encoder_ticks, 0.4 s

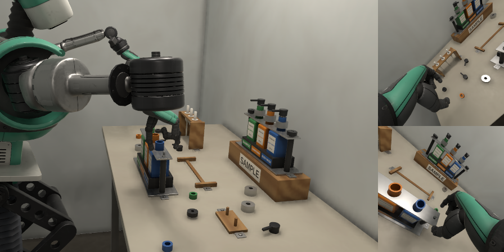R joints 113 57 -105 143 55 -89 100, 400 -141 950, 2 -2 -100, 98 -22 3, 37, tips 15 11 124, 15 82 126, 6 44 74, -10 40 66, -21 39 59. L joints 65 79 -39 101 91 -73 -6, 515 377 1037, -1 0 -100, -91 42 1, 29, tips 15 -16 124, 15 -76 125, 6 -44 74, -10 -40 66, -22 -39 59. Torso joints 230. Base. Camera -45 -1045 1293, 48 83 -27, 87 -49 6
3330,2698,856,3671,2670,1040,3183,37,15,11,124,15,82,126,6,44,74,-10,40,66,-21,39,59,2792,2949,1601,3195,3088,1220,1977,29,15,-16,124,15,-76,125,6,-44,74,-10,-40,66,-22,-39,59,230,0,0,2048

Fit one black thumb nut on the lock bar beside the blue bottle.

3330,2698,856,3671,2670,1040,3183,36,15,11,124,15,82,126,6,44,74,-10,40,66,-21,39,59,2792,2949,1601,3195,3087,1220,1978,71,15,4,125,19,-101,125,4,-87,124,-10,-40,66,-21,-40,59,230,0,0,2048
